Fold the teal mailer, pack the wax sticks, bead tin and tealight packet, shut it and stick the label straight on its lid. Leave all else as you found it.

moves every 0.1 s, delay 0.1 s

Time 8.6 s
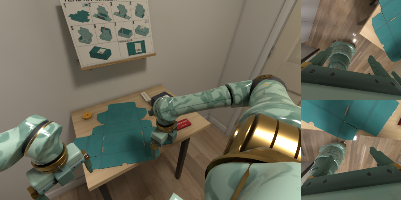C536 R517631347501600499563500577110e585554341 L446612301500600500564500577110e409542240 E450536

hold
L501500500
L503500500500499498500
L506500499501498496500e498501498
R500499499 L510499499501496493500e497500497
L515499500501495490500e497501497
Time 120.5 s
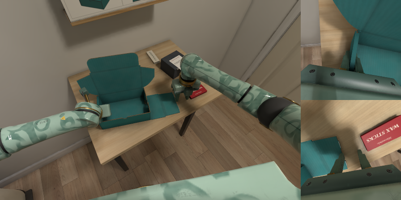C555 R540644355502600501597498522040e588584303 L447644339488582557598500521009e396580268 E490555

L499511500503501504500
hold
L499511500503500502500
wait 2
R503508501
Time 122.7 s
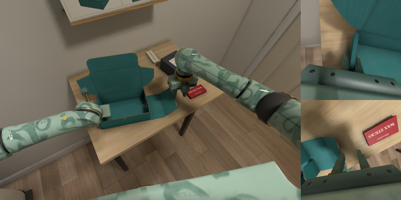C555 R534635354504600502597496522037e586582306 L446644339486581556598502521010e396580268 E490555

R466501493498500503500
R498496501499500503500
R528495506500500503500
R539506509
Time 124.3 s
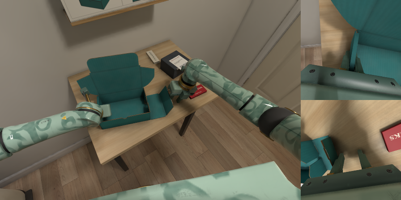C555 R528645352471596500594528521040e590589298 L446644339486581556598502521010e397580268 E490555

R482498498500501513500
R484495499500501514500
R484491498500501517500
R482488498499502518500
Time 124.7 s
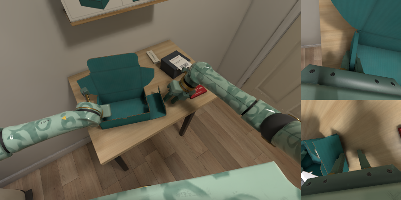C555 R522643351452588500586547519039e591591294 L446643339486581556598502521010e397580268 E490555

R481488497499502518500e498511487
R479488497500502517500
R477490496500503514500
R475492495500502509500
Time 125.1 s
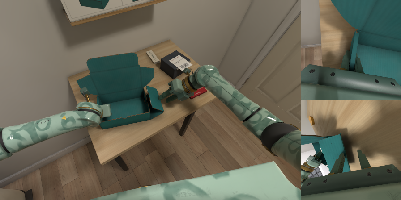C555 R515637350432573501572567517040e591595289 L446643339486581556598502521010e396580268 E490555

R473495495499500505500
R474497495499500501500
R476500496500500497500
R478501497500500495500
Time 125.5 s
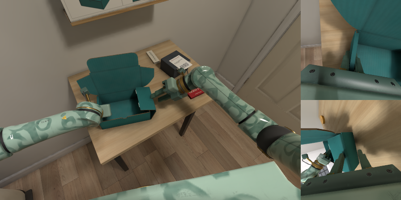C555 R506632348426567502566573515041e589597288 L446643340486581556598502521010e397580269 E490555

R481503497501500493500
R482505498502500492500
R481507498502500490500
R486508498503501486500
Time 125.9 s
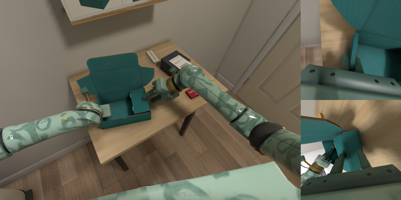C555 R498632346432573503572567517040e584597290 L446643339486581556598502521010e397580268 E490555

R493506499504501484500
R497506501506502484500
R498506502509503484500
R498506503510504485500
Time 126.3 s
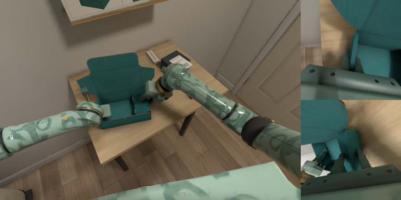C555 R495634345450586511586548519040e579596294 L446643339486581556598502521010e397580268 E490555

R498506504511504486500
R498507505512503486500
R498509506513503487500
R497509508514503488500
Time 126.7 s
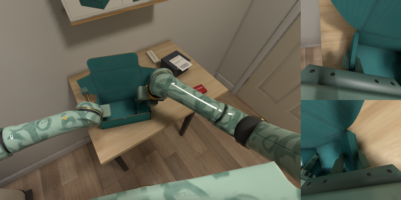C555 R494637347470591530595525521041e574596295 L446643339486581556598502521010e397580268 E490555

R497510509515502489500
R498511509515501491497
R499511509514501493500
R499510509511501495500
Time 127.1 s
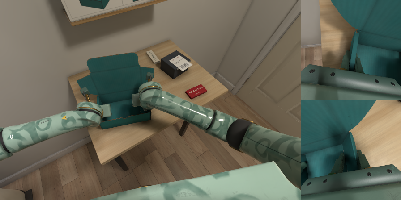C555 R493641350484585551597505522038e568598293 L446643339486581556598502521010e397580268 E490555

R500508508508500497500
R500505505
hold
R500505503501500500503
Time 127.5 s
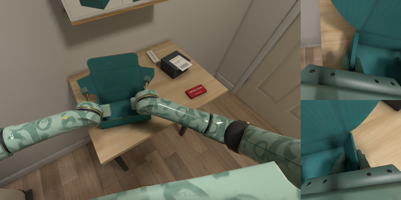C555 R493642352488580558598499522038e567599293 L446643340486581556598502521010e397580269 E490555

hold
hold
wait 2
R505505504500500501469
R509506505
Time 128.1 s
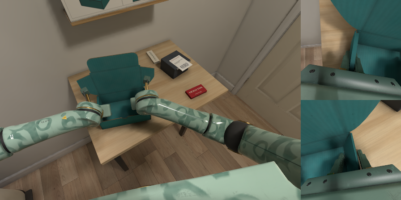C555 R493642352488580559598499522041e567599293 L446643340486581556598502521010e397580269 E490555

R508507506
R502507504
hold
R500507504501500500494
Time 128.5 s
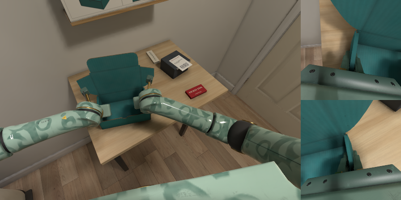C555 R496642353487581558597500523014e569599293 L446643340486581556598502521010e397580269 E490555

R500511503
R500515503
R499517503
R499519502
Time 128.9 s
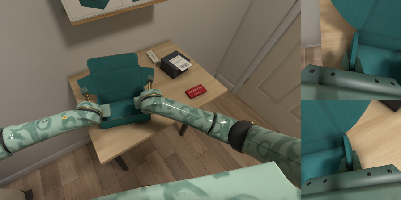C555 R496643353486580558597500523010e569599293 L446643340486581556598502521010e397580269 E490555

R499520502
R499520502
R499519502
hold
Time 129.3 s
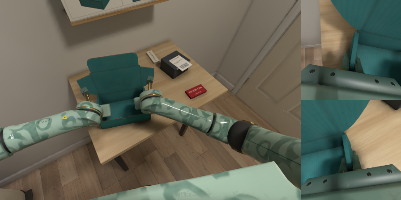C555 R496644353487581557597500523010e569599293 L446644340486581556598502521010e397580269 E490555

hold
hold
hold
R499511502502501500540 L500506501503501502530
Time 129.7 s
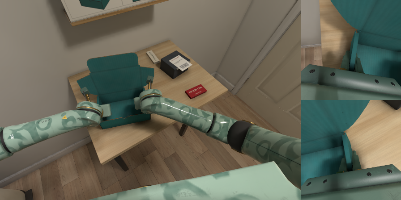C555 R496644353487581557597500523009e569599293 L446643340486581556598502521010e397580269 E490555

R500503500502502500540 L500500500
R503489493500508502540 L502486493503502502500
R507474485498514503537e495507488 L504473484503505502500e488491494
R513465485496517503500e492506488 L503470483502510502500
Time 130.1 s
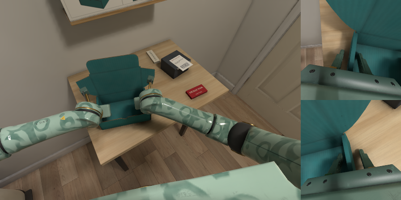C555 R497642350489582556598500519049e569600290 L447641337486581556598503520040e396579266 E490555

R518465489494518503500 L502475488501515502500
R523468496494518503500 L501478492499518501500
R527471501494517503500 L500478493499518501500
R531475504493516503500 L500478493499518502500
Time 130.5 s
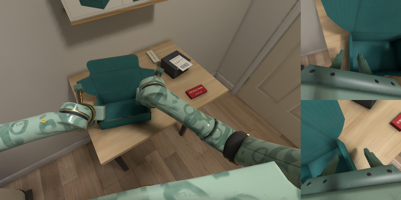C555 R504627346499586551600505493076e565603285 L448629332496581559600505499040e388572264 E490555

R534479508493517503500e486502496 L499477493498519502500
R536486511493517502500e488500499 L497478494498518501500
R538491513493517502500e489499501 L495479495499517501500
R538497513493517503500 L492479496499517502500
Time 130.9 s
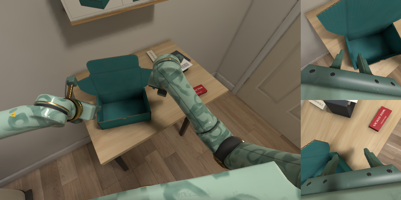C555 R519618350507591542594508468076e559604283 L447619329511582557596507471040e380562260 E490555

R538502514494517503500 L490480496498518502500
R538507515494517503500 L487483498498518502500
R537511515493517503500e506495511 L483486500498518502500
R536513515493516503500e511493513 L481490503498518502500
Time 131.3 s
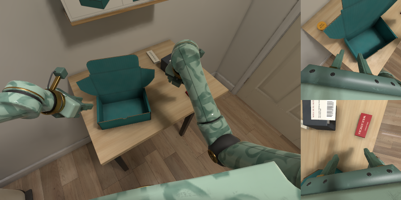C555 R535619357512595530582507444076e556603285 L443610327523583550584509447040e374553255 E490555

R535516515494516502500 L480494506498518501500
R532519514494516502500 L480499510499518501500
R529522513494516503500 L481502513499518502500
R525526512495516503500 L483503515499519502500
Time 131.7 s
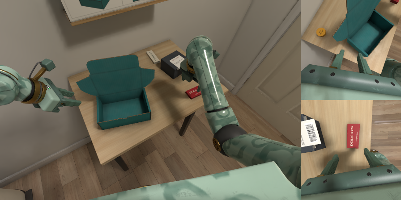C555 R548625363514597518568504427076e561600291 L435607329532585542569509428040e371547251 E490555

R520527510495515503500 L485503517499519502500
R511517505497509502500 L487503519498518502500
R503505501 L489502520498518502500
L492501521499518502500
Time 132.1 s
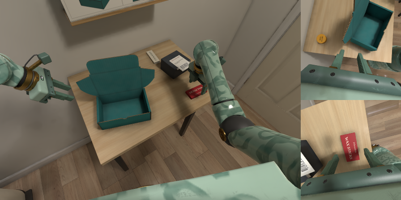C555 R558636368512599506549499413076e565597295 L427609337541587528544508410040e374548257 E490555

L495499520499515502500
R500500500 L498499512500509501500
L499500504
hold
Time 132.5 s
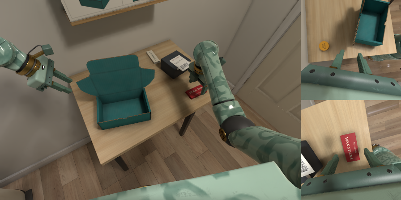C555 R558636368512599506549499413076e565597295 L425609345545588517523508403040e380549267 E490555

hold
hold
hold
L501499498
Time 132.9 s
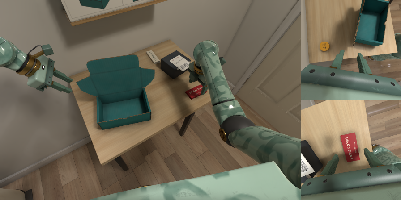C555 R558636368512599506549499413076e565597295 L424609346544588518523508403040e380549267 E490555

R501500499
L501499498
hold
hold
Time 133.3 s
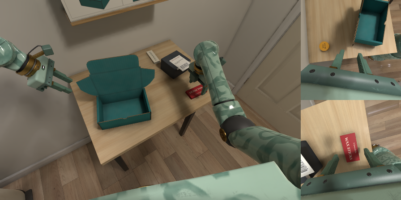C555 R559636368512599506549499413076e565597295 L425609345544588518523508403040e380549266 E490555

L500499500
R500499499
R500498500e500505501 Le499498501
Re498509503 L500499500e497501501
R500499500e495513503 Le496506500
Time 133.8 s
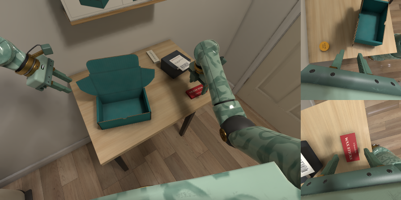C555 R559635367512599506549499413076e565596295 L425607345544588518523508403040e379548266 E490555

Re491515503 L500498500e496508500
R500499499e488517504 Le495509500
R500499499e485519505 Le495510501
Re482519506 Le495512501
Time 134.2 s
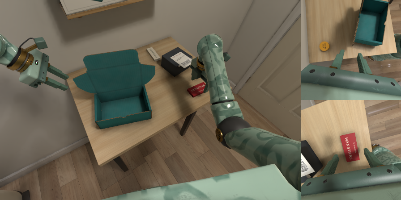C555 R559628365512599506549500413076e562596294 L425600343544588518523508403040e378544264 E490555

Re479518507 Le495512501
Re475517507 Le495511501
R500500500e467513507 Le496511502
Re464508507 L501500499e497511502
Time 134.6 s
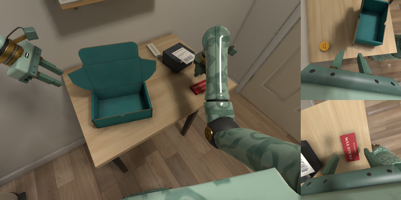C555 R560620362512599507549500413076e554596293 L426592340544588518523508403040e376541262 E490555

R500500499e469505506 Le497509502
Re478504505 Le498508502
R500501499e486503504 L501500500e499506502
Re493502503 Le499503501
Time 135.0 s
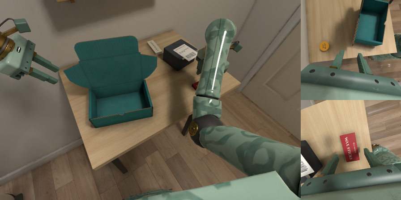C555 R560613360512599506549500413076e541593293 L426586337544588518523508403040e375539260 E490555

hold
L500500499
hold
hold
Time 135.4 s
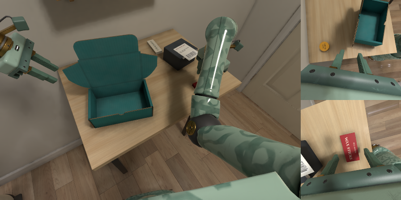C555 R560612359512599507549500413076e539592293 L426584337544588518523508403040e375538259 E490555

hold
R505510502500501500500
R509520504500502500500e517509497
R508524504e518510495
R504521502
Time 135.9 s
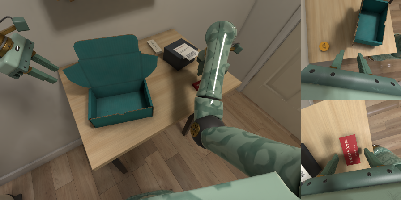C555 R562616360513599506548499412076e543594293 L426585337544588518523508403040e375538259 E490555

R501512500
hold
hold
hold
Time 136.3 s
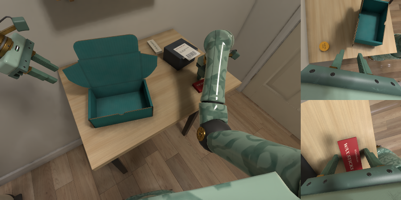C555 R563622361512599506548499412076e548596291 L426585337544588518523508403040e375538259 E490555

hold
R500500499500500500471
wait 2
R500499500500500500497
Re506501500
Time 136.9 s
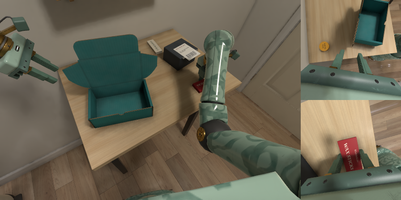C555 R563622361512599506548499412049e548596291 L426585337544588518523508403040e375538259 E490555

Re516503500
Re522504500
Re524503500
R500499500e525502501
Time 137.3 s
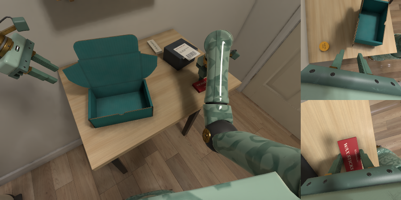C555 R563622361513599506548499412049e553597291 L426585337544588518523508403040e375538259 E490555

R500499500e527500501
Re530498502
Re534496503
R500499500e536493504
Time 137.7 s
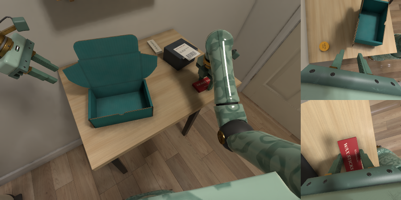C555 R563622361513599506548499412049e565597292 L426585337544588518523508403040e375538259 E490555

Re538489505
R500499500501500501500e539484506
R500499500e538481507
Re535477509
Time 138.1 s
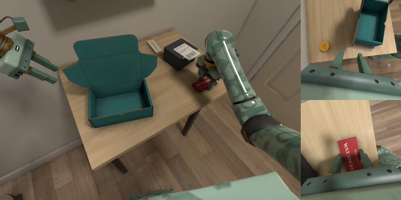C555 R563623361513599506548499412049e582593294 L426585337544588518523508403040e375538259 E490555

Re531475510
R500498501e528473510
Re524473510
Re520472510
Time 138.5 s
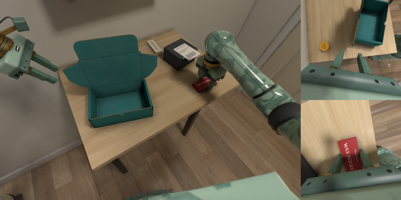C555 R563623361513599506547499412049e595582298 L426585337544588518523508403040e375538259 E490555

R499498501e517471510
Re514471510
Re512472509
Re510472509
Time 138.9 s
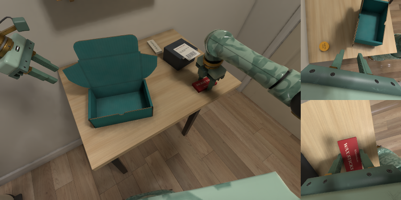C555 R563623361513599506547499412049e603570303 L426585337544588518523508403040e375538259 E490555

R499498500e507473509
R494488498500495500500e505474508
R487474494500489500500e502478507
R476467489500485500500
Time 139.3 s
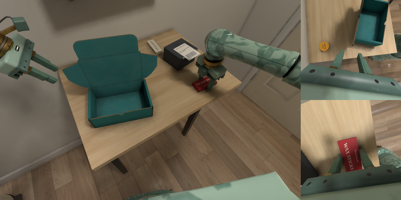C555 R562621360513599507550500413049e606558306 L426585336544588518523508403040e375538259 E490555

R466467485500483500500
R461472483500482500500
R458476482500482500500
R457480480499482500500
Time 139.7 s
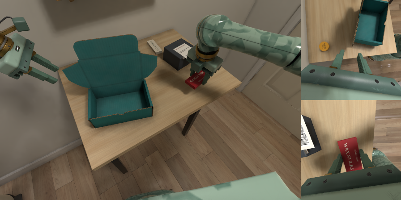C555 R549607355510599510570500428049e604552310 L426585337544588518523508403040e375538259 E490555

R456483480499482500500
R455486480500482500500
R453488480500481500500
R453491481500481500500e466501513
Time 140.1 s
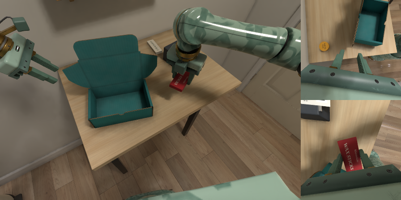C555 R529600346508599512587499450049e594549316 L426585337544588518523508403040e375538259 E490555

R453494482500482500500e464504511
R452498483500482501500e462505509
R451501485500482501500e460506506
R452507487500482500500e459511503
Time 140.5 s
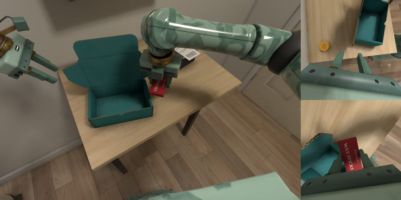C555 R508597338504599514597499477049e577550321 L426585336544588518523508403040e375538259 E490555

R453513490500482500500e459517499
R458524494500482501500
R466533498500482501500
R477537500500485501500
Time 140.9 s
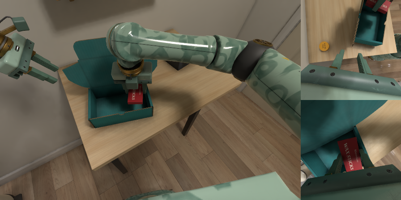C555 R488603333500599514600499505049e560557321 L426585337544588518523508403040e375538259 E490555

R487536500501489501500
R495529500501494500500
R499520501
R501511501
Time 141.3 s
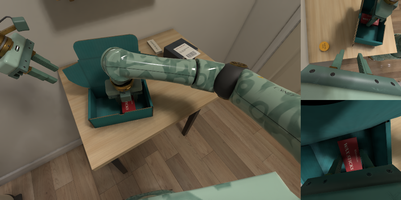C555 R481618333498599514598499522049e553568316 L426585337544588518523508403040e375538259 E490555

R501504500
R501501500500500501500
hold
R501499500500500500514 L500499499500500500540
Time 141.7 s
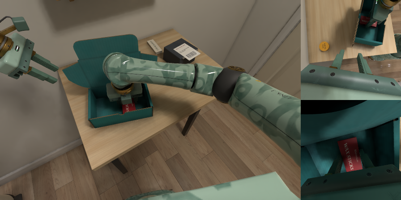C555 R481621333497599514598500522049e554569315 L426585337544588518523508403040e375538259 E490555

L487501497499495500540
L470504494498488500536
R500491498501495501500 L459505493497484501500
R501478495502489502500 L457503495497483501500
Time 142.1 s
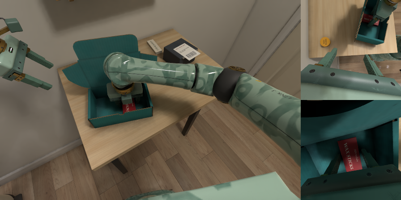C555 R481621333497599514598500522063e554569315 L420586335543588520531507405081e373538255 E490555

R503472494503485503500 L457502498497482501500
R504472494503483503500e513494503 L458502501497483501500
R505472493503482503500 L458502504497483501500
R507473493503483503500 L458502508498483501500
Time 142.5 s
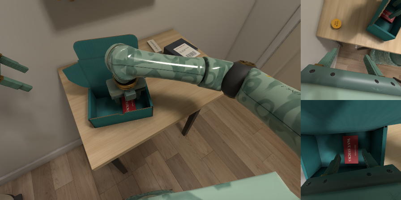C555 R482611331490598516591502542063e559566317 L401587335536590526555503416081e370538248 E490555

R510475493503483502500 L460501513498483501500
R513477494503483502500 L463501518497483501500
R516478495503483503500 L470502525497483501500
R519481497503483503500 L480503533497483501500
